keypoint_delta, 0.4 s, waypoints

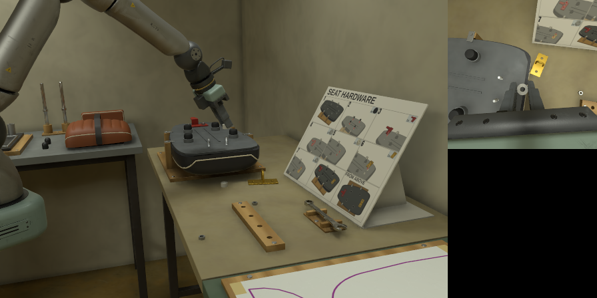R -4 236 1240, 42 88 23, 48 0 -88, 18. Base. Camera 418, -1 25 97, 100 4 0

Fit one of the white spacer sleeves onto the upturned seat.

R501521561504499490489499523 B500500500
